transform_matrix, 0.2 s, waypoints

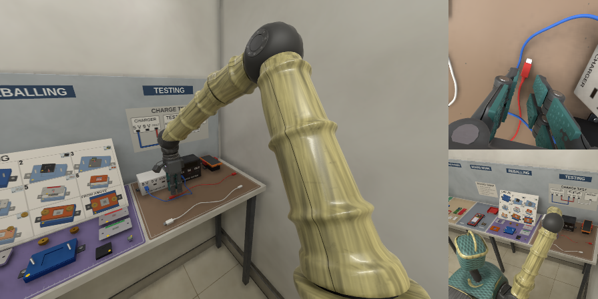R 774 -229 48, 0 0 -100, 100 2 0, 24. Base. Camera 127 -53 475, 77 -53 -36, -57 -82 0
matrix: -0.016 1.000 -0.002 0.774 1.000 0.016 0.000 -0.229 0.000 -0.002 -1.000 0.048; gripper: 0.024
base: 0.000 0.000 0.000

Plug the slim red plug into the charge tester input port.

matrix: -0.020 1.000 -0.002 0.777 1.000 0.020 0.000 -0.237 0.000 -0.002 -1.000 0.044
